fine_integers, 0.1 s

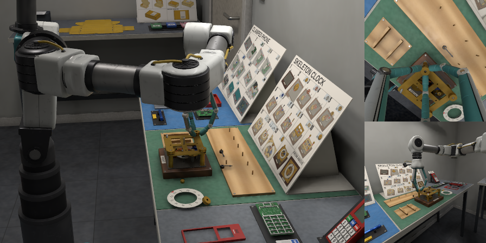R 479 -79 82, 0 0 -100, 22 -98 0, 17, tips 0 -15 198, 13 8 199, -11 7 199. Camera 180 -1413 683, 17 91 -38, 98 -19 -1
47905,-7935,8178,31219,3505,-51,1650,0,-1514,19839,1302,809,19852,-1132,734,19855

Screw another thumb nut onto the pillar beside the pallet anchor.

47923,-7838,8076,30584,-7261,-67,200,-50,-740,19612,135,52,19411,168,-157,19355
